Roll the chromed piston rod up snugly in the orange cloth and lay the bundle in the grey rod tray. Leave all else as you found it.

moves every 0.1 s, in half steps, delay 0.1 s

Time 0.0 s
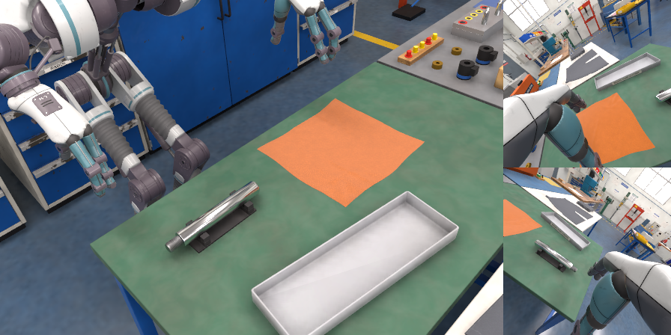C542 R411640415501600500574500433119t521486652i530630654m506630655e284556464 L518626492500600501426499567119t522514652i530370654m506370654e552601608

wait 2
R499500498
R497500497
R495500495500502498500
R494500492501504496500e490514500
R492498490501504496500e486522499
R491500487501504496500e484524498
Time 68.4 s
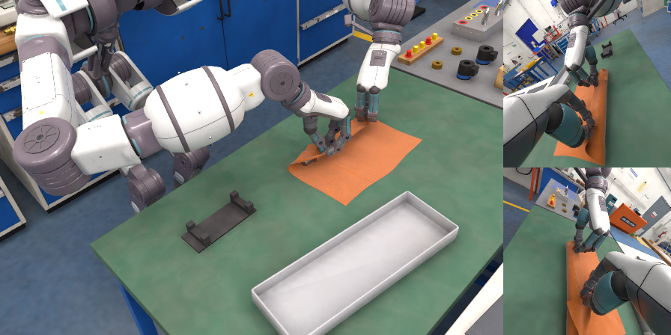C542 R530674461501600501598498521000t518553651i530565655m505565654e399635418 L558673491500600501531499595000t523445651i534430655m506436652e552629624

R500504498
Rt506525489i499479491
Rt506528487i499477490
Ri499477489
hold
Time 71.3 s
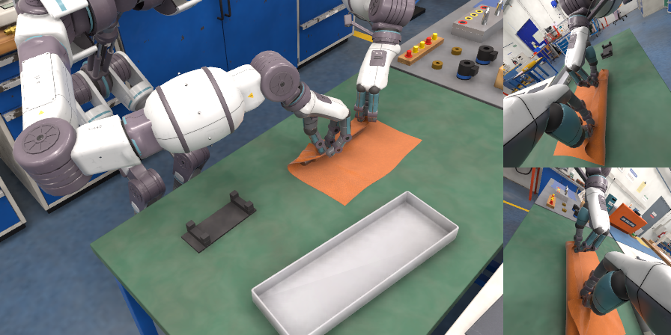C542 R530674461502600501598498521000t519551652i530565655m506565655e399636418 L558673491500600501531499595000t523445651i534430655m506436652e552629624

Rt504515495i499487495m500494497
hold
Rt504516495
Rt504514495i499488495
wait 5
R500500500 L502504500
R500498500 L502500500
R504496501t504509497i499492497m501497498 L501498496t501483493i496518493m500502499
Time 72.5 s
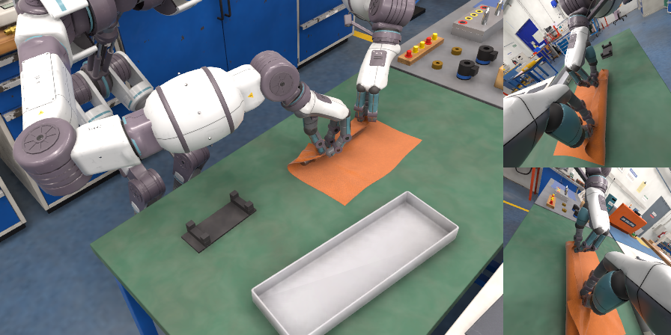C542 R530674461502600501598498521000t519551652i531566655m505565655e398635418 L558673491500600501531499595000t523445651i534429655m506436652e552629624

R506498501t503503499i499497498m500500499 L499498494t499498499i496509497m500497501
R508498502t502495501i499504499m500505500 L498498493t498512502i497498499m500490502
R508498500t503497501i499501499m500502500 L498498493t499510502i497501499m500494502
R508498500t503493501i499504499m500505500 L496498493t500513503i498496500m500492502
R508498502t501497500i500502500m500502500 L498498493t500506502m500497501
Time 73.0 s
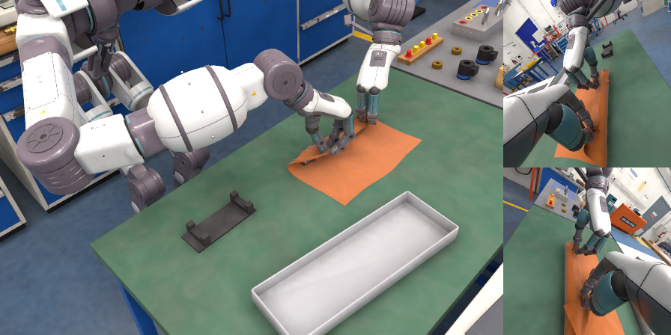C542 R532673461501600501598499521001t521547653i530568654m506569654e400635418 L558673489500600501531499595007t522456653i530429654m506428654e552629623

R506500501t500495500i500505500m500505500 L498500493t500506500i500494500m500495500
R506496501t500493500i500507500m500507500 L498496493t500507500i501492500m500493500
R507484498t500491500i500510500m500510500 L499486494t500507500i501492500m500492500
R507468498500502500500t500491500i500509500m500509500 L505470495t500505500m500495500
R505452497500508500500e507470498 L513452497500494500500i500498500e501476496
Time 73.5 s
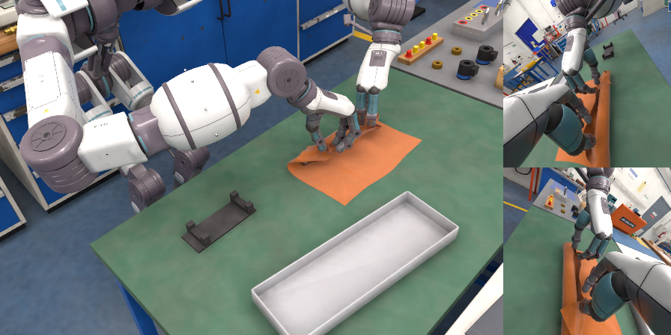C542 R534670461501600501598498521022t521537653i530579654m506580654e402634419 L558670487500600501531499595027t521465654i530418654m506418655e552628621

R502446499500514498500t500499500i500500501m501500500e503466497 L522442501498488500500e501470502
R497462505499524496500t500498500i500502500m500502500 L534456512498478500500t500503500i500497500m500497500e500474518
R491484512499532494500t500494500i500505500m500505500 L544480523498470500500t500507500i500493500m500493500
R487502518498538493500t500491500i500509500m500509500 L549496527498464501500t500510500i500490500m500490500
R487504518498538493500t500489500i500511500m500511500 L551498527496464499500t500511500i500489500m500489500
